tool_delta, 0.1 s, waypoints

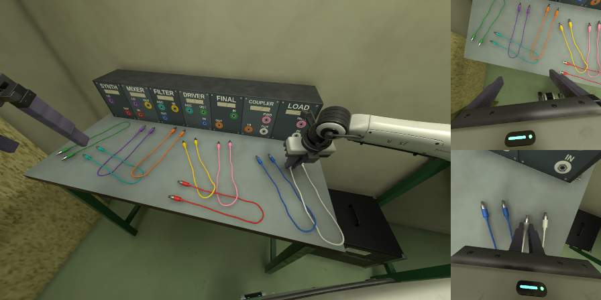R 252 452 369, 1 96 29, 100 0 -2, 13. L -375 210 232, -4 96 29, 99 0 13, 128. Base. Head -8 45. Camera 470, 0 71 71, 100 0 0

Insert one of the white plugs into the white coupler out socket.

R500500500500500500491 L500500500500500500500
